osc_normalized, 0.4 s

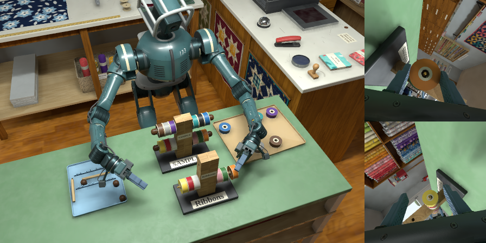R 713 -299 127, 67 63 -39, -50 -1 -87, 69. L 751 73 106, 61 -76 -23, 34 -1 94, 56. Base. Camera 1418 -374 1219, -65 22 -73, 32 95 -1

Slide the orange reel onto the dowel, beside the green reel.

[0.000, 0.000, 0.000, 0.000, 0.000, 0.000, -0.25, -0.014, -0.127, -0.011, 0.000, 0.000, 0.000, 0.10, 0.000, 0.000, 0.000]
